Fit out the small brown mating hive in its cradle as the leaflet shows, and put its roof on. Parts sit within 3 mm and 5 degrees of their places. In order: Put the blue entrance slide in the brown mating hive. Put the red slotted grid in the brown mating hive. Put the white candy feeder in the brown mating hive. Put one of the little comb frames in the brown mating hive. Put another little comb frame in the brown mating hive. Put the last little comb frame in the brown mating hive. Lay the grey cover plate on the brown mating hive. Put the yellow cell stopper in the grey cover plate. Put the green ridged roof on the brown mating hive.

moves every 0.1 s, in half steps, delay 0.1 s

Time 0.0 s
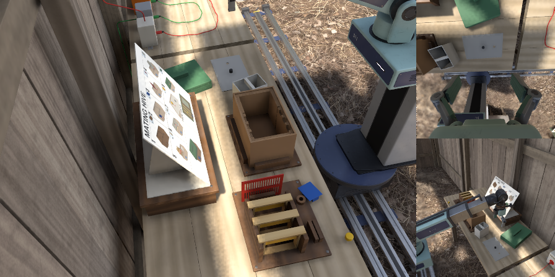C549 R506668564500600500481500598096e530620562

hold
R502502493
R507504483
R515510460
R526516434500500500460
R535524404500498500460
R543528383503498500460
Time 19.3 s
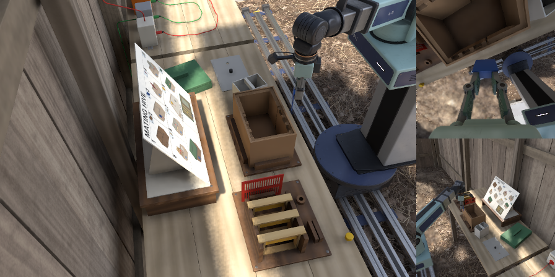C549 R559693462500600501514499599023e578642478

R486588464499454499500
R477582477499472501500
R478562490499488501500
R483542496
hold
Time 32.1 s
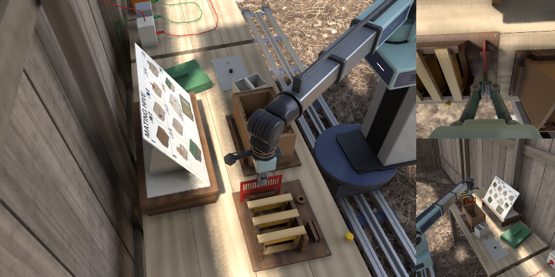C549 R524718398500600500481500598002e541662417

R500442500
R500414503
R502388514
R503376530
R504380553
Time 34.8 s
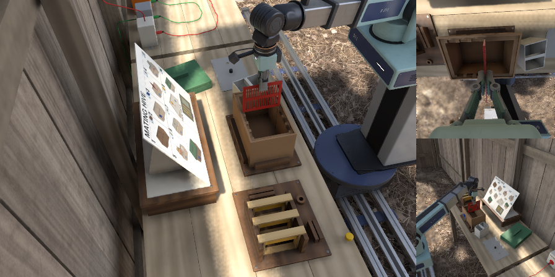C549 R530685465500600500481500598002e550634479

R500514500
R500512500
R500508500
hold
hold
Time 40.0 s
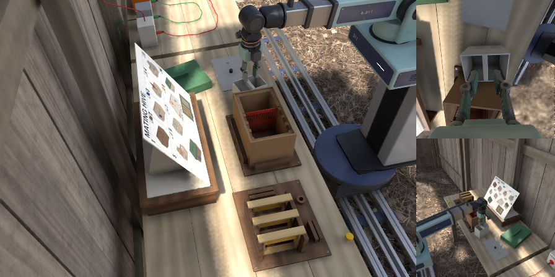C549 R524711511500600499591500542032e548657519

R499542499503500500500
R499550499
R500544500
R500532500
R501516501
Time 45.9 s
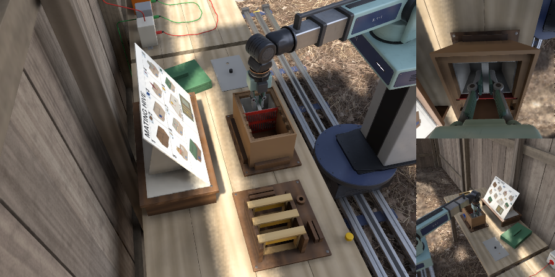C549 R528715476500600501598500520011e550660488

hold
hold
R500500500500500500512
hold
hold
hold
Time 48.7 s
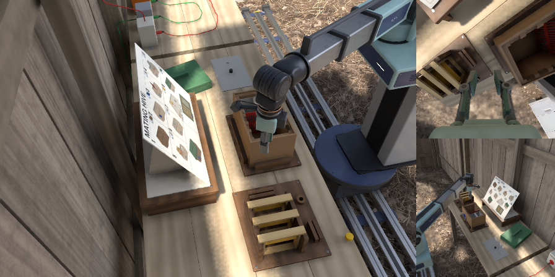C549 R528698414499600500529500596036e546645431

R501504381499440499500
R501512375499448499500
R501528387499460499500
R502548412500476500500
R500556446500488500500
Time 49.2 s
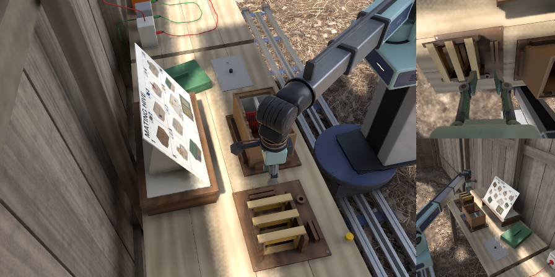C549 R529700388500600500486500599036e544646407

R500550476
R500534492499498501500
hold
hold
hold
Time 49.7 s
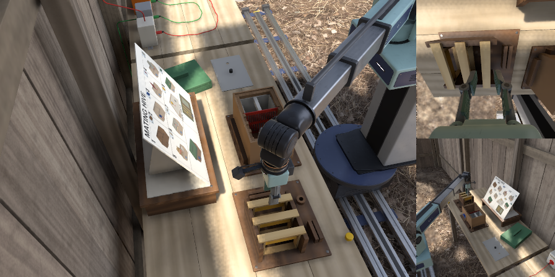C549 R529709381500600500480500598036e544654400

R496508501
R493516501
R490528501
R492534500
R494532500
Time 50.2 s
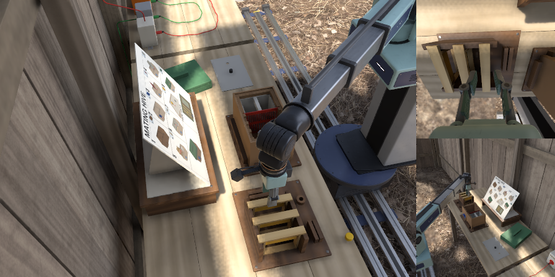C549 R527712381499600500480500598036e543656401

R497526500
R500514500499500499500
hold
R500500500
R500500500500500500478
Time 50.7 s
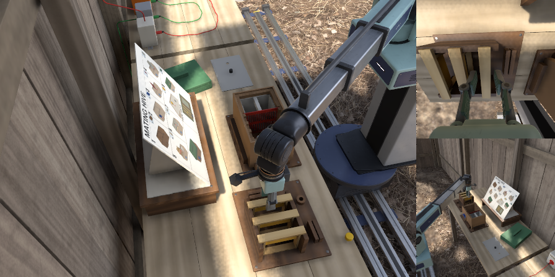C549 R527717381500600500480500598036e542661401

hold
hold
hold
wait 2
R500486500500500500490
R500470500
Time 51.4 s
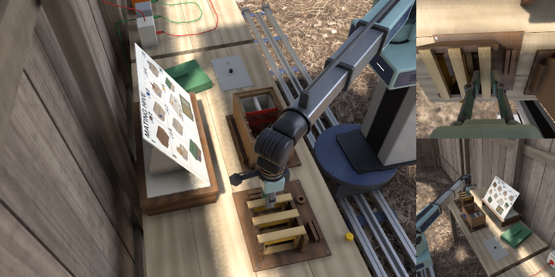C549 R527717381500600500480500598021e542661401

R500438500
R500412500
R500388500
R500376506
R501386526
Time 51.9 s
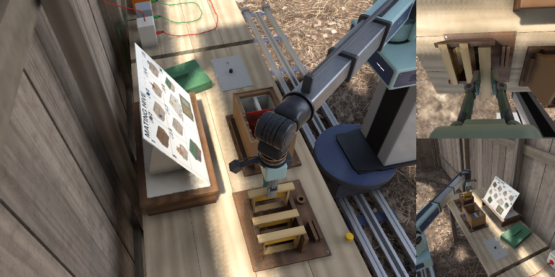C549 R527700381500600500480500598021e542648401

R503406554
R505432595
R506452626
R509466645
R508474651
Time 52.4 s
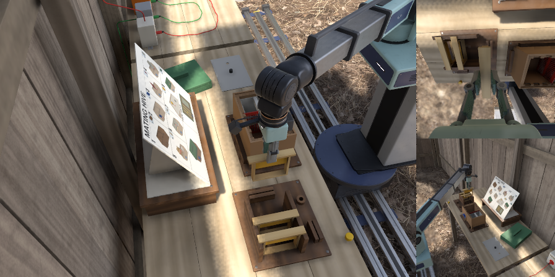C549 R528682398500600499481501598021e543631414

R510478652
R508478653
R508478651
R508478651
R509486648
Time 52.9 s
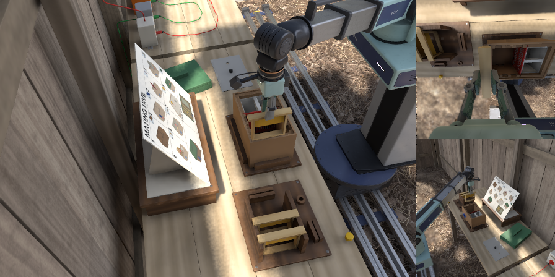C549 R530677432500600499480501598021e547627445

R508494641
R508518614
R504538580
R503546543
R500540518
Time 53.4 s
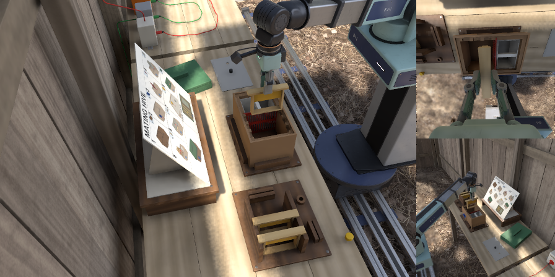C549 R531679457500600499480501598021e550628471

R500524503
hold
hold
hold
R500512500
R500528500
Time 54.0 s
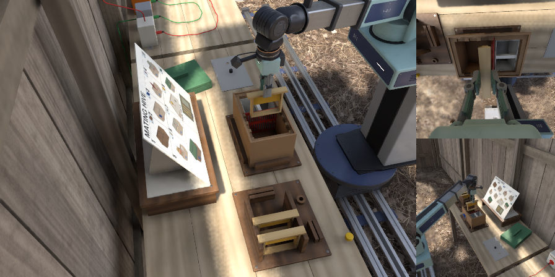C549 R531684458500600500480500598021e551633473

R500554500
R500576500
R499588499
R503596500
R510582502
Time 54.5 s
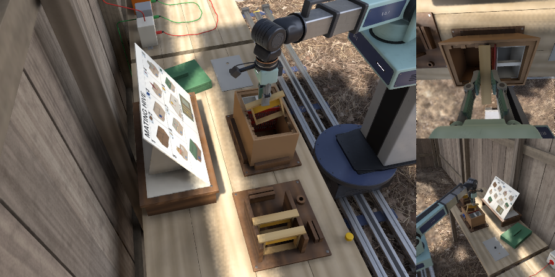C549 R530694458499600499481500598022e550642473

R515556502
R510536502
hold
hold
R508510500501500499504
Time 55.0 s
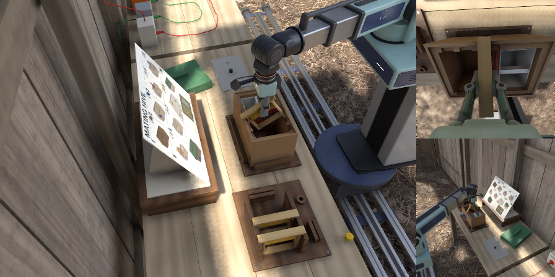C549 R530705458499600499481500598020e551651473

hold
hold
hold
hold
R506508500500500500500
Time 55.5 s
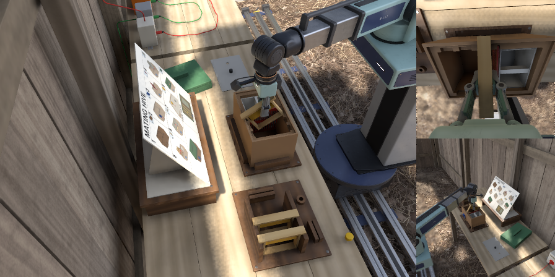C549 R530705458499600500481500598019e551651473

R507508502498500504500
R507508502498500507500
R508506500498500507500
R508506500498500507500
R508506500498500507500
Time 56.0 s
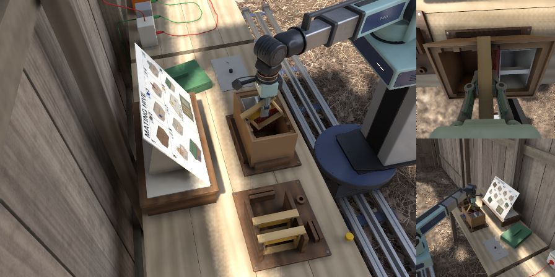C549 R530705458496600499481500598019e553651473

R510506502498500507500
R510506502498500507500
R510506502498500507500
R508506500500500508500
R507506502500500508500
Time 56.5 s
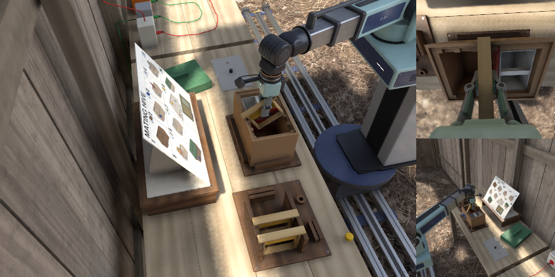C549 R531705458490599497481501598019e557652474

R508506500500500508500
R510506502498500507500
R510506502498500507500
R510508502498500507500
R508506500498500507500
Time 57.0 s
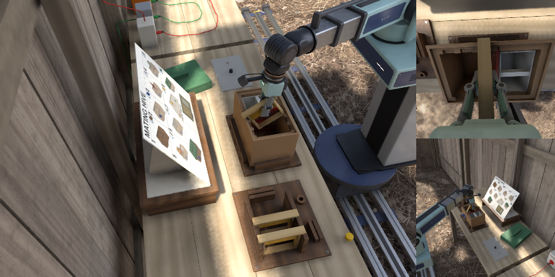C549 R531705458483599496481500598019e560652475

R508506500498500507500
R507504502498500507500
R507504502500500508500
R508504500500500508500
R508504500500500508500
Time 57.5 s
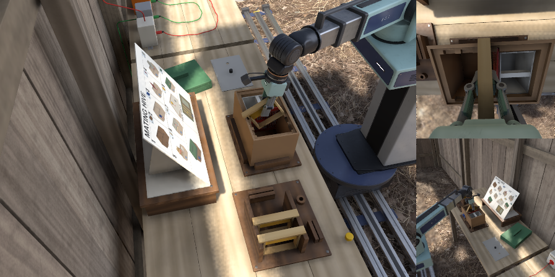C549 R531705458478597495481501598019e564653476

R507504502498500507500
R505504503498500507500
R504502502500500508500
R504502502498500510500
R504502502498500510500
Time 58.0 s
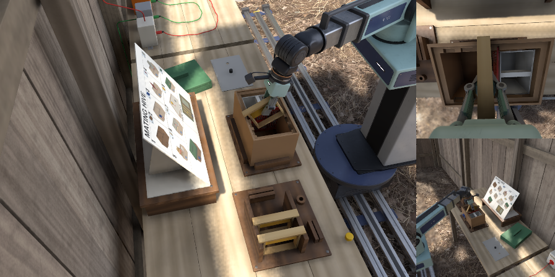C549 R532706458472596494481500598016e568654477

R501500501497500508500
R500500500498500507500
R501500499
R501500499500500503500
hold
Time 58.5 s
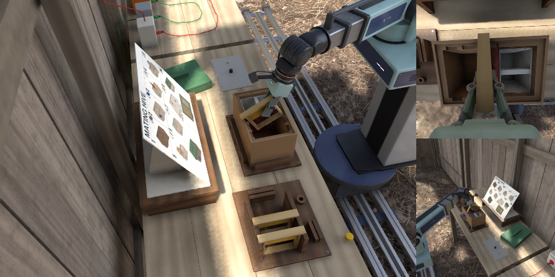C549 R533706458466594493481501598014e571656478

hold
R496504498
R495506497500500500522
hold
hold
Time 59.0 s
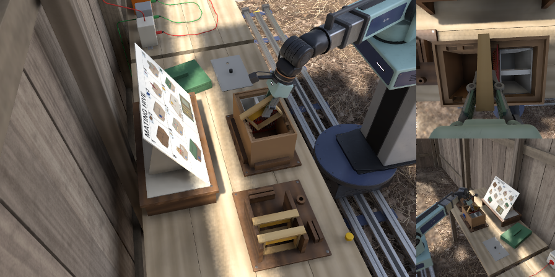C549 R532707458466594493481501598014e571656478

hold
hold
hold
R499500499
R496498498500500494500
R493494498502500487500
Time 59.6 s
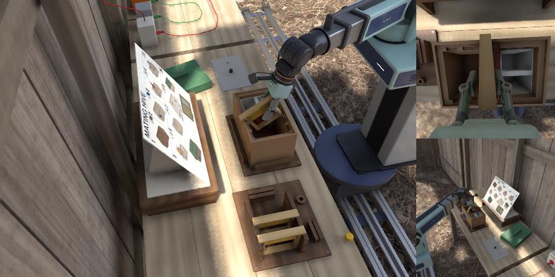C549 R532707458466594493481501598036e571656478

R487486498506500473500
R480480496508500461500
R473474494512500447500
R469470493513498440500
R471468494512498441500
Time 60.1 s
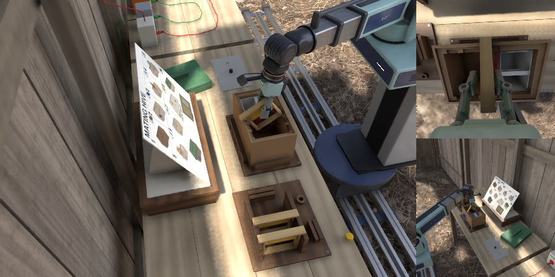C549 R529704457487599497481500598036e557651474

R475472496511498450500
R482480498509500462500
R489486497507500475500
R495492497504500486500
R497496500
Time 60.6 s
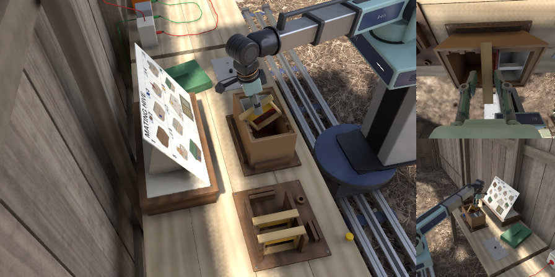C549 R524698456522598505480500598036e532646467

hold
hold
hold
R499502501499500501500
R500502503500498503478
R500502503
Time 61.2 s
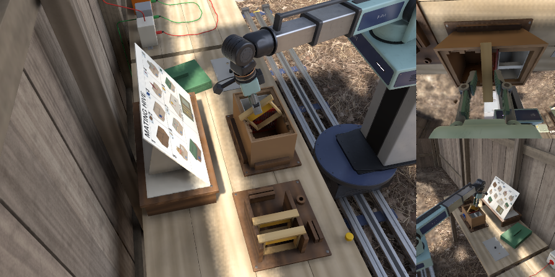C549 R524698456524597505480500598036e531646467

hold
hold
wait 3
R500500500500500500490
hold
hold
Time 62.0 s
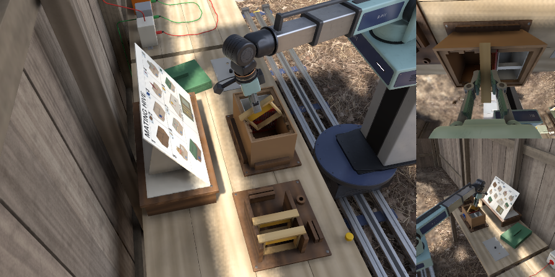C549 R524698456523597506479499598021e531646467

hold
hold
R501494501497500505500
R504486502495500512500
R510472502494500524500
R515462502492500534500
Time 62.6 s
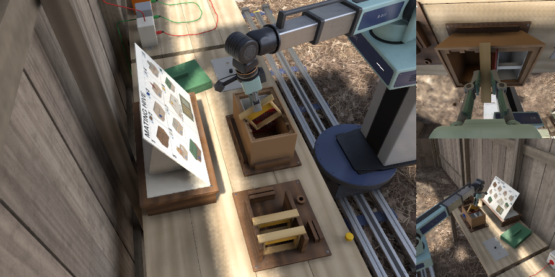C549 R524697457519598504479500598021e533645468

R524454503490500546500
R529450506488500553500
R532454506486500556500
R532462506486498553500
R527474506489498542500
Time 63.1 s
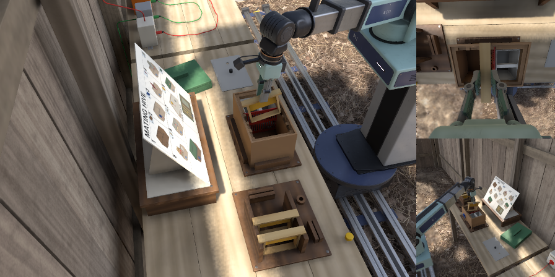C549 R530687458483598496479501598021e556637474

R520484504494500529500
R510492502498500515500
hold
hold
hold
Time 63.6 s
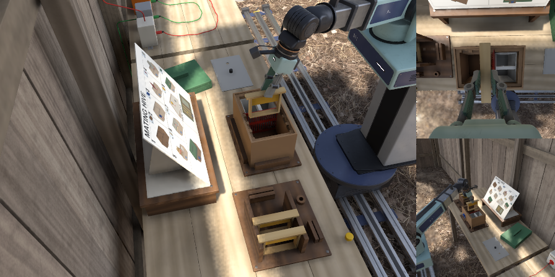C549 R533684458466594492478501598021e571637478

R500512500
R500528500
R500556500
R501578501
R501590501
R501588501
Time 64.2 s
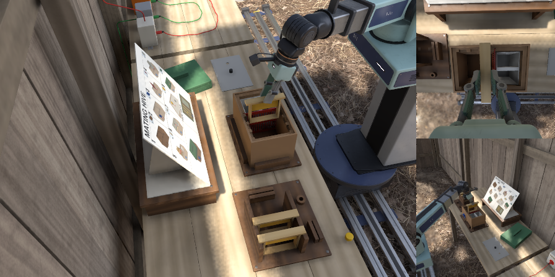C549 R533692458466594492478501598021e571644478

R500568500
R501546499
R501522499
hold
R500502500
